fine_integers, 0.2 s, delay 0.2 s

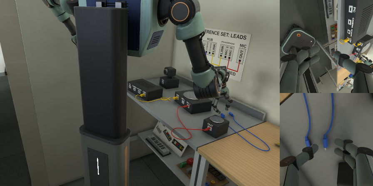R 478 -420 56, 14 -21 -97, -54 80 -26, 34, tips 0 -26 146, 12 25 146, -12 25 146. L 375 346 178, 13 -57 -81, 59 -62 52, 30, tips 0 24 146, 12 -23 147, -12 -23 147. Base. Camera -731 -450 608, 83 39 -39, 44 -90 3
47811,-42020,5609,-8889,29117,-3812,3376,0,-2609,14595,1151,2486,14648,-1152,2468,14648,37492,34635,17779,23831,8337,-934,2960,0,2392,14563,1152,-2278,14679,-1152,-2278,14679,0,0,0

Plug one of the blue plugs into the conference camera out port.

47669,-41940,4802,-9007,28692,-4706,2100,0,-1849,14558,1152,1786,14648,-1151,1838,14648,37468,34637,17780,23823,8334,-929,3025,0,2436,14596,1152,-2312,14688,-1151,-2312,14688,8,-7,-4
